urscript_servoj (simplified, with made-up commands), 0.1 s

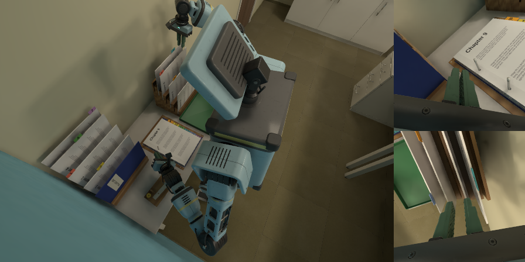R joints 101 55 -64 87 91 -112 -46, 492 -379 391, 2 7 -100, 98 -20 0, 17. L joints -10 39 -13 131 29 -31 140, 369 193 116, 75 -50 -44, -66 -49 -57, 4. Torso joints 498. Base. Camera 63 495 1126, 14 -46 -87, -92 -40 6
right: servoj([1.7711, 0.9633, -1.1183, 1.5121, 1.5867, -1.9596, -0.8111])
right: rq_move(216)
left: servoj([-0.1728, 0.6726, -0.2348, 2.2882, 0.5061, -0.5497, 2.4435])
left: rq_move(247)
set_torso([0.498])
set_base([0.000, 0.000, 0.0000])

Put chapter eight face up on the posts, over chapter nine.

right: servoj([1.8494, 0.9738, -1.2287, 1.4785, 1.5692, -1.9410, -0.9485])
left: servoj([-0.1722, 0.6729, -0.2342, 2.2893, 0.5060, -0.5505, 2.4439])
left: rq_move(239)
set_base([0.000, 0.000, -0.0003])
